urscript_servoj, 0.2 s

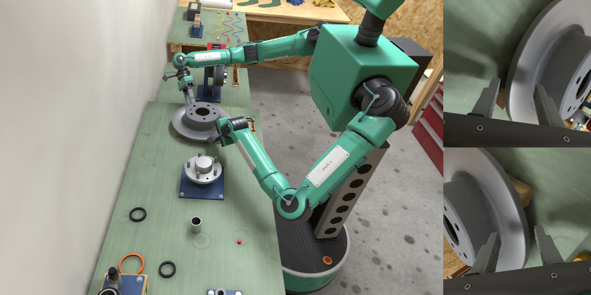R joints 45 45 -42 65 -80 96 -11, 612 -354 51, -23 64 -73, 26 -68 -68, 48. L joints 43 21 -69 105 -134 57 93, 517 -97 50, 24 -63 -74, 26 -69 67, 48. Torso joints 720. Base. Camera 716 949 942, -16 -73 -67, -99 14 8
servoj([0.7785, 0.7781, -0.7303, 1.1414, -1.4042, 1.6775, -0.1885]) # right
rq_move(144) # right
servoj([0.7449, 0.3738, -1.2043, 1.8336, -2.3427, 1.0006, 1.6184]) # left
rq_move(145) # left
set_torso([0.720])
set_base([0.000, 0.000, 0.0000])

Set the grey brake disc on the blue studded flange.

servoj([0.7641, 0.7717, -0.7344, 1.1499, -1.4089, 1.6586, -0.1864]) # right
servoj([0.7386, 0.3544, -1.2101, 1.8045, -2.3546, 0.9878, 1.6114]) # left
set_base([0.000, 0.000, 0.0005])
